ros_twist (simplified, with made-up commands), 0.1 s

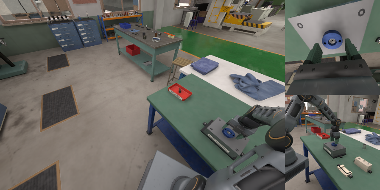R 468 -165 115, 0 0 -100, -46 -89 0, 67. Base. Camera 10 204 684, 60 32 -73, 47 -88 0

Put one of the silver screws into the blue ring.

twist: {linear: {x: -0.023, y: -0.082, z: 0.002}, angular: {x: 0.00, y: 0.00, z: 0.00}}
gripper: {position: 0.027}
cmd_vel: {linear: {x: 0.000, y: 0.000}, angular: {z: 0.00}}
